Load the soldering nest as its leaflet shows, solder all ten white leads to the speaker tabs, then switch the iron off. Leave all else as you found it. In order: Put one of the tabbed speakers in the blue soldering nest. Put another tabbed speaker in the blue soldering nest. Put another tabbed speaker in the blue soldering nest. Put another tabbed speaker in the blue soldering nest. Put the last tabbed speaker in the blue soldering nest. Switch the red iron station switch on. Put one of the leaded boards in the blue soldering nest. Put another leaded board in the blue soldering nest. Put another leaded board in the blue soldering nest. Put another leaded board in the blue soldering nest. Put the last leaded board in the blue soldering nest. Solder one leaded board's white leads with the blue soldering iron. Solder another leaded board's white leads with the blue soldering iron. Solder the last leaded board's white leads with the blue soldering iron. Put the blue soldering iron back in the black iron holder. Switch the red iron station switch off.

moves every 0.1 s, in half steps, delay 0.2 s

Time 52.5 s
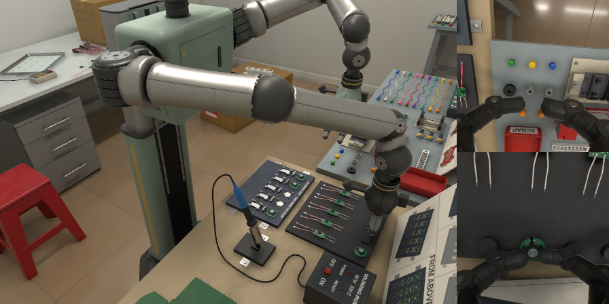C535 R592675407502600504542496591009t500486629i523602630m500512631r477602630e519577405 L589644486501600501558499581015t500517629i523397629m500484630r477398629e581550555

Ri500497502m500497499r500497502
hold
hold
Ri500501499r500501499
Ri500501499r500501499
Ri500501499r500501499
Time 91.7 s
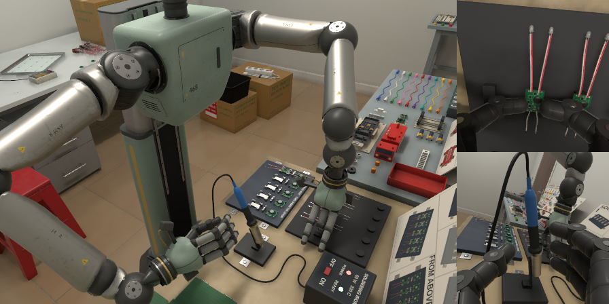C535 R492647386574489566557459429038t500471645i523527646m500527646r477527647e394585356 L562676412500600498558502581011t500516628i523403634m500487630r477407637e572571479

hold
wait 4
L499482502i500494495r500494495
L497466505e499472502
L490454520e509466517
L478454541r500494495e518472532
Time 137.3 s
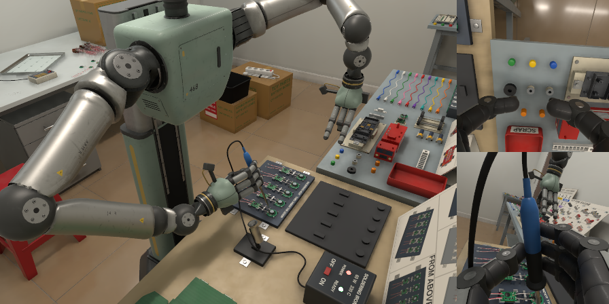C535 R512645433575488565556459428010t500485644i523514647m500514647r477514647e410600353 L590644486501600501559499581027t500523629i523399631m500478631r477399631e581551556

hold
R499502502
R500506500
R500508500
R500508500
hold
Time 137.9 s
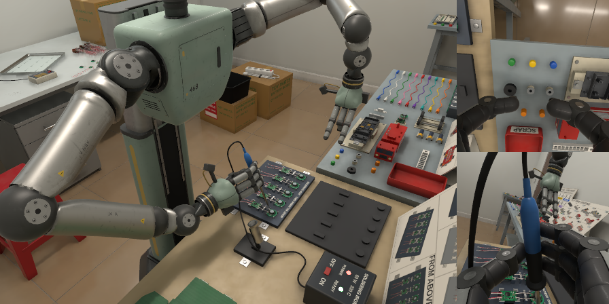C535 R512646433575488565556459428010t500485644i523514647m500514647r477514647e410601353 L590644486501600501559499581027t500523629i523399631m500478631r477399631e581551556

hold
hold
hold
hold
hold
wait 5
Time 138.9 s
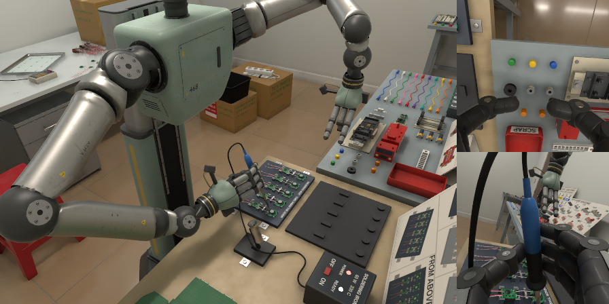C535 R512646433575488565556459428010t500485644i523514647m500514647r477514647e411601353 L590644486501600501559499581027t500523629i523399631m500478631r477399631e581551556

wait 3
R498492503
R498486503
R499484506
R499486509
R500490507
hold
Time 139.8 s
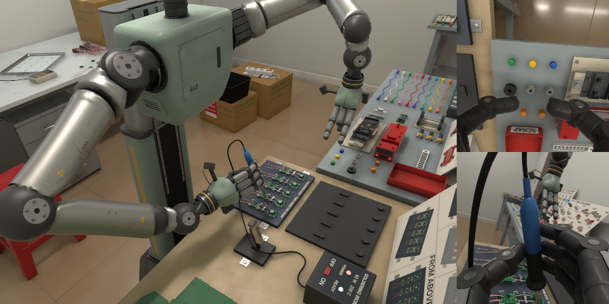C535 R512644434575488565556459428010t500485644i523514647m500514647r477514647e410600353 L590644486501600501559499581027t500523629i523399631m500478631r477399631e581551556

hold
hold
R510502515
R519504527
R522506529
R520508526
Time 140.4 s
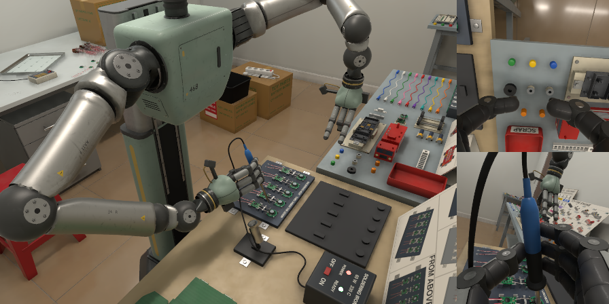C535 R514644437575488565556459428010t500485644i523514647m500514647r477514647e413603353 L590644486501600501559499581027t500523629i523399631m500478631r477399631e581551556

R512510519e526516499
R503510507
R500506500
hold
hold
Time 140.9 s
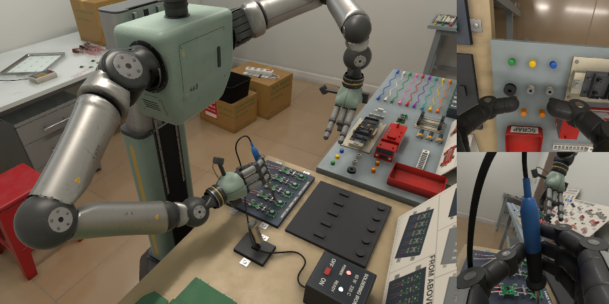C535 R518646441575488565556459428010t500485644i523514647m500514647r477514647e418607353 L590644486501600500559499581027t500523629i523399631m500478631r477399631e581551556

hold
hold
hold
hold
hold
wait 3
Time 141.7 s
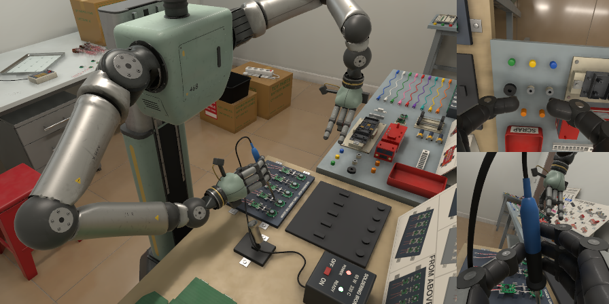C535 R518646441575488565556459428010t500486644i523514647m500514647r477514647e418607353 L590644486501600500559499581027t500523629i523399631m500478631r477399631e581551556

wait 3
R498492503
R499488506
R504488512
R507492516
R506496513
hold
hold
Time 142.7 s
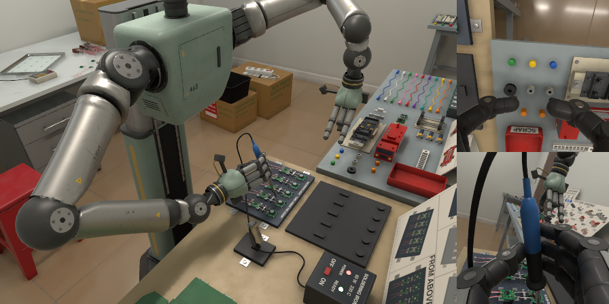C535 R519644443575488565556459428010t500485644i523514647m500514647r477514647e419607353 L590644486501600500559499581027t500523629i523399631m500478631r477399631e581551556

R497498501
hold
R497502501
R498506499
R500508500
R500508500
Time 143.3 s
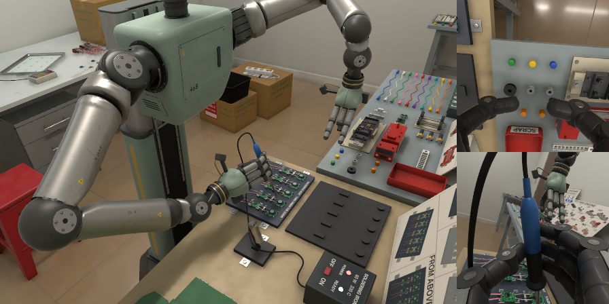C535 R519645443575488565556459428010t500485644i523514647m500514647r477514647e419608353 L590644486501600500559499581027t500523629i523399631m500478631r477399631e581551556

hold
hold
hold
hold
hold
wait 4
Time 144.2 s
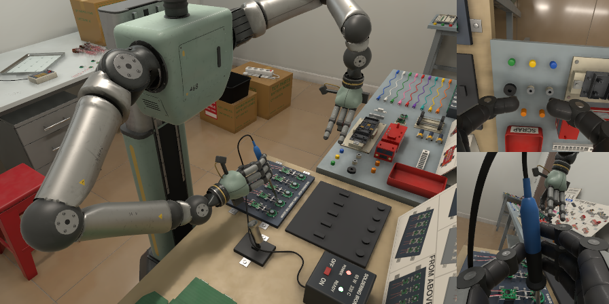C535 R519646443575488565556459428010t500486644i523514647m500514647r477514647e419608353 L590644486501600500559499581027t500523629i523399631m500478631r477399631e581551556

hold
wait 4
R499488506
R498476511
R498482508
R498492503
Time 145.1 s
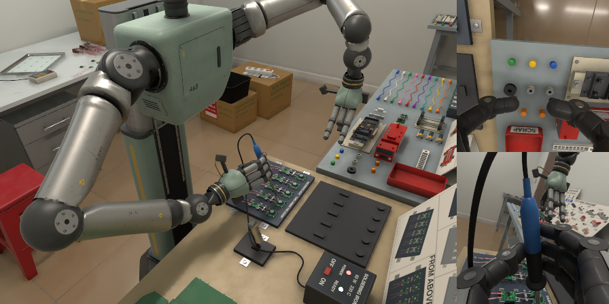C535 R519644444575488565556459428010t500486644i523514647m500514647r477514647e419608353 L590644486501600501559499581027t500523629i523399631m500478631r477399631e581551556

hold
hold
R510502515
R519506527
R523508532
R519508527
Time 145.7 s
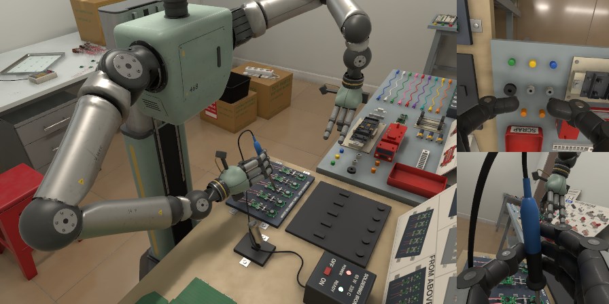C535 R521644446575488565556459428010t500486644i523514647m500514647r477514647e422610354 L590644486501600501559499581027t500523629i523399631m500478631r477399631e581551556

R511508516
R504508505
R500506500
hold
hold
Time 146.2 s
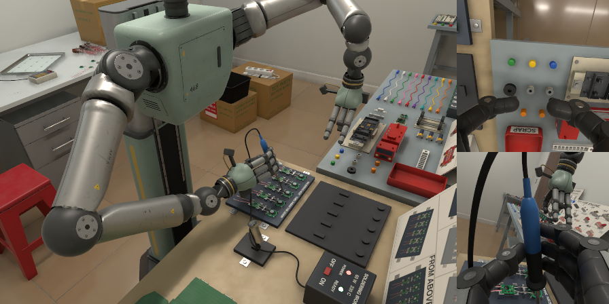C535 R525646450575488565556459428010t500486644i523514647m500514647r477514647e426614355 L590644486501600500559499581027t500523629i523399631m500478631r477399631e581551556

hold
hold
hold
R497498501
hold
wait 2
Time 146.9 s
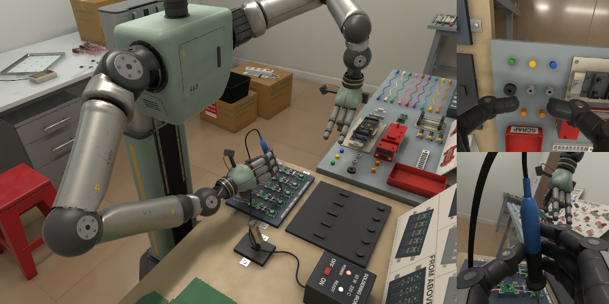C535 R524646450575488565556459428010t500486644i523514647m500514647r477514647e426614355 L590644486501600500559499581027t500523629i523399631m500478631r477399631e581551556

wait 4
R498492503e508496495
R499488506
R504488512
R507492516
R504496512
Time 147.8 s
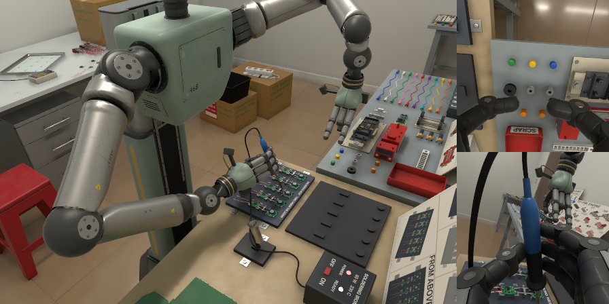C535 R525645451575488565556459428010t500486644i523514647m500514647r477514647e427614355 L590644486501600500559499581027t500523629i523399631m500478631r477399631e581551556

hold
hold
hold
R499502502
R500506500
R500508500
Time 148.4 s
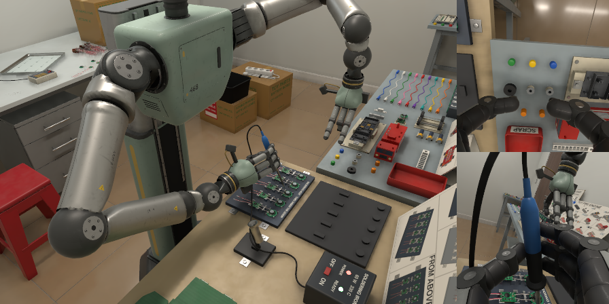C535 R526645453575488565556459428010t500486644i523514647m500514647r477514647e428615355 L590644486501600500559499581027t500523629i523399631m500478631r477399631e581551556

R500508500
hold
hold
hold
hold
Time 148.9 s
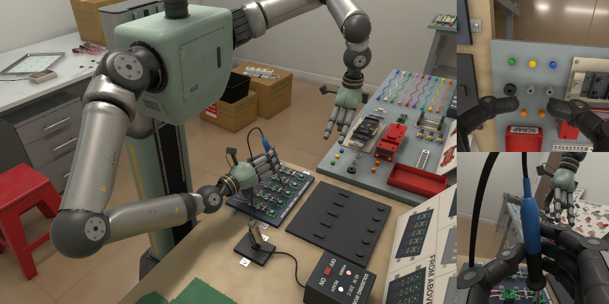C535 R526646453575488565556459428010t500486644i523514647m500514647r477514647e429616356 L590644486501600500559499581027t500523629i523399631m500478631r477399631e581551556

hold
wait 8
R499498502
R499488506
R498476511
R498482508
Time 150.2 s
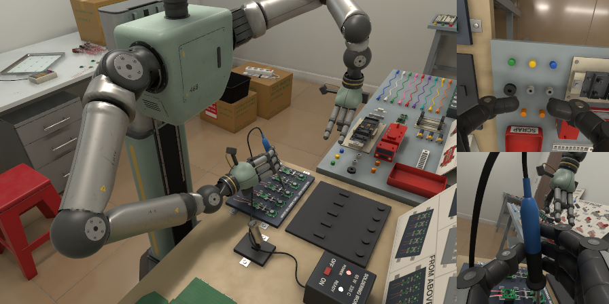C535 R526646453575488565556459428010t500486644i523514647m500514647r477514647e429616355 L590644486501600500559499581027t500523629i523399631m500478631r477399631e581551556

R498492503
hold
hold
hold
R510502515
R519504527
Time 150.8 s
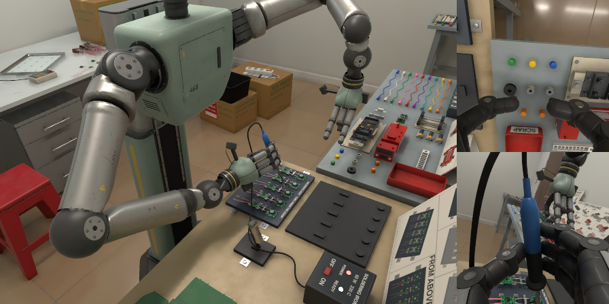C535 R526643454575488565556459428010t500486644i523514647m500514647r477514647e429615355 L590644486501600500559499581027t500523629i523399631m500478631r477399631e581551556

R521506531
R520508526
R512510514
R504508505
R497506501
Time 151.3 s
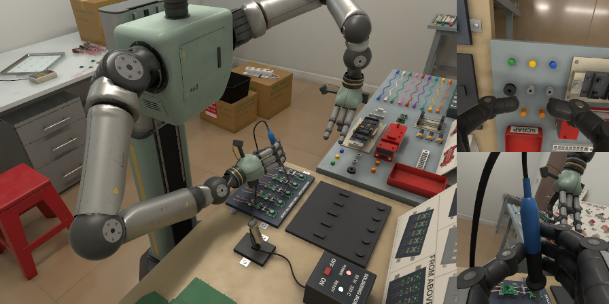C535 R531646460575488565556459428010t500486644i523514647m500514647r477514647e435621358 L590644486501600500559499581027t500523629i523399631m500478631r477399631e581551556

R497502501
hold
hold
hold
hold
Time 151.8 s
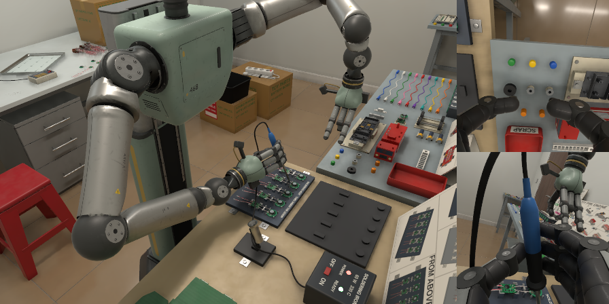C535 R531646460575488565556459428010t500486644i523514647m500514647r477514647e435622359 L590644486501600500559499581027t500523629i523399631m500478631r477399631e581551556

hold
hold
hold
hold
hold
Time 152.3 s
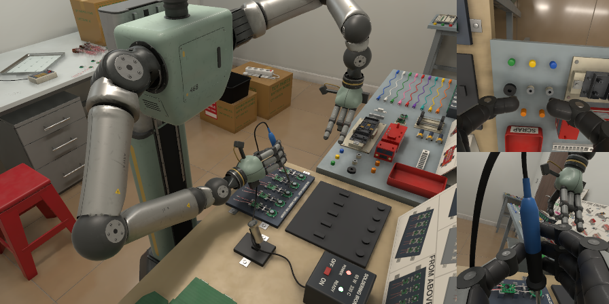C535 R531646460575488565556459428010t500486644i523514647m500514647r477514647e435622359 L590644486501600500559499581027t500523629i523399631m500478631r477399631e581551556

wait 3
R498492503e508494498
R499488506
R504488512
R507492516
R504494512
hold
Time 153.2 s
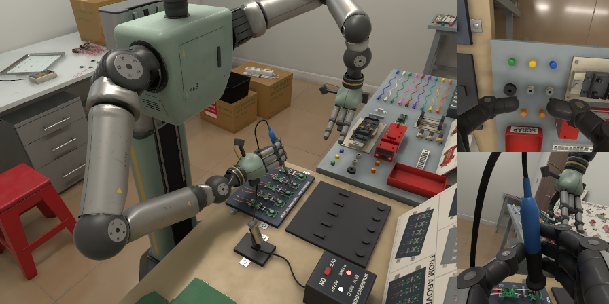C535 R532645462575489565556459428010t500486644i523514647m500514647r477514647e438622359 L590644486501600500559499581027t500523629i523399631m500478631r477399631e581551556

hold
hold
hold
R498504499
R498508499
R500508500
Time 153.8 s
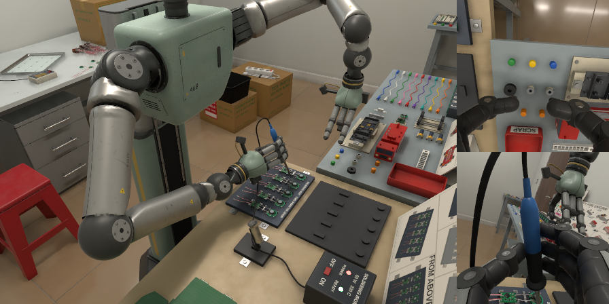C535 R533645463575489565556459428010t500486644i523514647m500514647r477514647e438622359 L590644486501600500559499581027t500523629i523399631m500478631r477399631e581551556

R500506500
R498504499
hold
hold
hold
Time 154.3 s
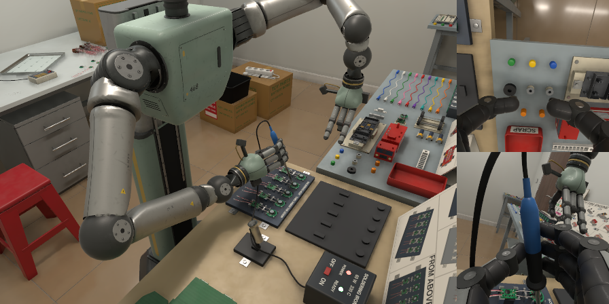C535 R533647463575488565556459428010t500486644i523514647m500514647r477514647e438623360 L590644486501600500559499581027t500523629i523399631m500478631r477399631e581551556

hold
hold
hold
hold
hold
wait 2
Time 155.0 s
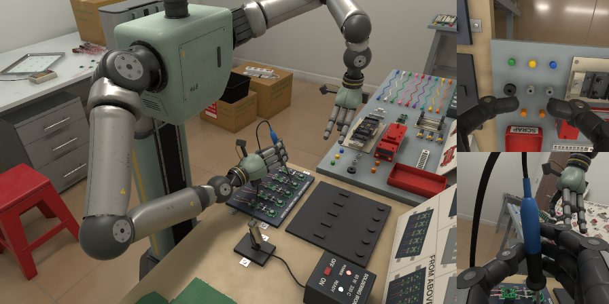C535 R533647463575488565556459428010t500486644i523514647m500514647r477514647e438623360 L590644486501600500559499581027t500523629i523399631m500478631r477399631e581551556

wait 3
R498492503
R497486505
R499484506
R499484509
hold
hold
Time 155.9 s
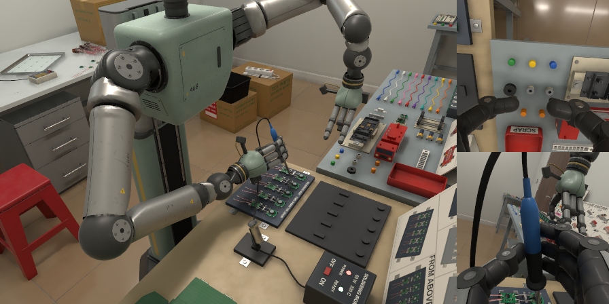C535 R533644464575489565556459428010t500486644i523514647m500514647r477514647e438623359 L590644486501600500559499581027t500523629i523399631m500478631r477399631e581551556

hold
hold
R508500514
R519504527
R523506532
R520508526
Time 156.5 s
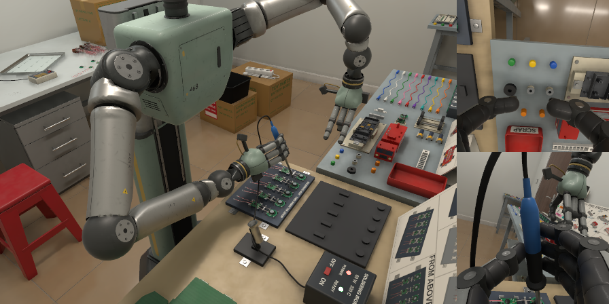C535 R535644467575488565556459428010t500486644i523514647m500514647r477514647e441625361 L590644486501600500559499581027t500523629i523399631m500478631r477399631e581551556

R511508513
R502510504e512502503
hold
R499500502
hold
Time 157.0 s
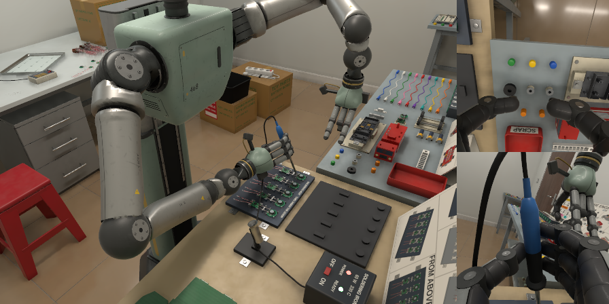C535 R538647470575489566556459429010t500486644i523514647m500514647r477514647e445627363 L590644486501600500559499581027t500523629i523399631m500478631r477399631e581551556

hold
hold
hold
hold
hold
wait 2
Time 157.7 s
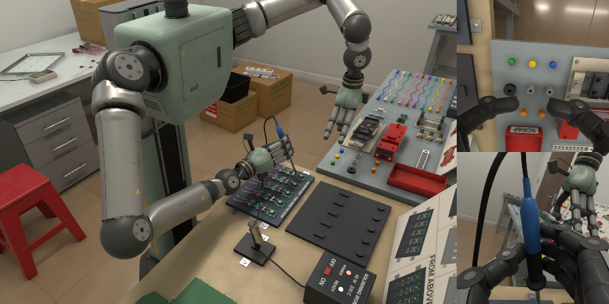C535 R538647470575489565556459429010t500486644i523514647m500514647r477514647e445627364 L590644486501600500559499581027t500523629i523399631m500478631r477399631e581551556

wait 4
R498492503
R499486506
R504488512
R507492516
R505496515
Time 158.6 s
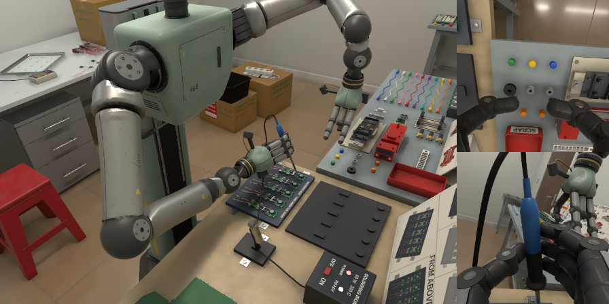C535 R539645471575489566556459429010t500486644i523514647m500514647r477514647e446628364 L590644486501600500559499581027t500523629i523399631m500478631r477399631e581551556

hold
hold
hold
R499502502
R499506502
R499508502
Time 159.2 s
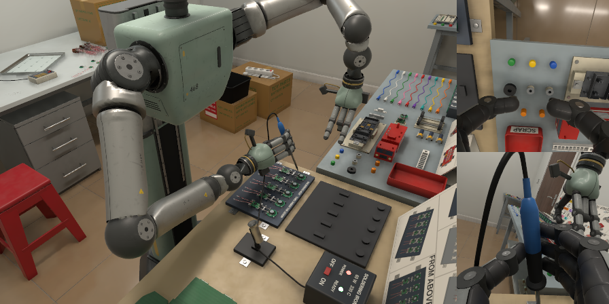C535 R539645473575489566556458429010t500486644i523514647m500514647r477514647e447628365 L590644486501600500559499581027t500523629i523399631m500478631r477399631e581551556

R499508502
hold
hold
hold
hold
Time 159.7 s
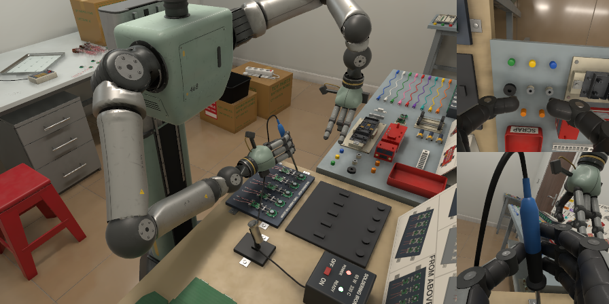C535 R540646473575488566556459429010t500486644i523514647m500514647r477514647e447629365 L590644486501600500559499581027t500523629i523399631m500478631r477399631e581551556

hold
hold
hold
hold
hold
hold
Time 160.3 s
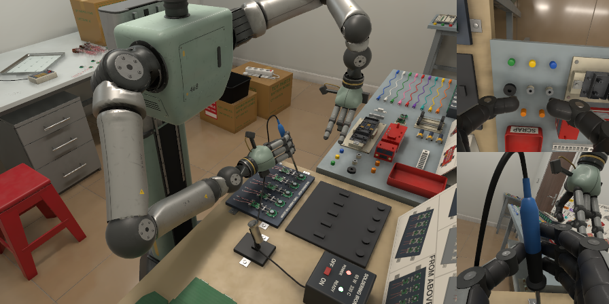C535 R540647473575489566556459429010t500486644i523514647m500514647r477514647e447629365 L590644486501600500559499581027t500523629i523399631m500478631r477399631e581551556

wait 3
R498496503
R499486506
R498478511
R498482508
hold
hold
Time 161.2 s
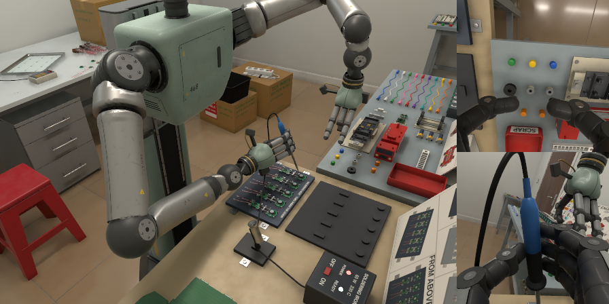C535 R540644474575489566556459429010t500486644i523514647m500514647r477514647e448629365 L590644486501600500559499581027t500523629i523399631m500478631r477399631e581551556

hold
R492484490
R480472474
R465476449e456458464
R449490425e435444457
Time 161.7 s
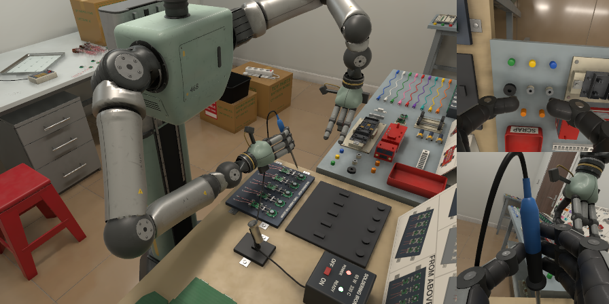C535 R538641471575489566557459429010t500486644i523514647m500514647r477514647e445626363 L590644486500600500559499581027t500523629i523399631m500478631r477399631e581551556

R442496410
R439496408
R439496408
R442496410
R440494409
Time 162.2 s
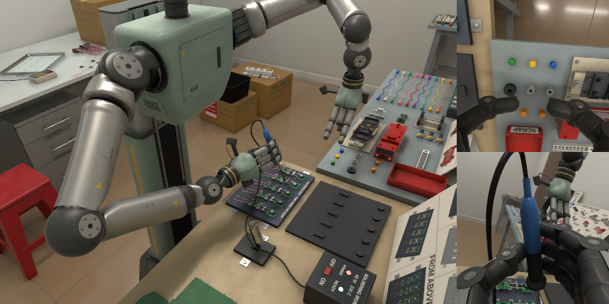C535 R523639448575489565556459428010t500486644i523514647m500514647r477514647e423609353 L590644486501600500559499581027t500523629i523399631m500478631r477399631e581551556

R442488410
R444476411
R447462413
R455446419
R461436425
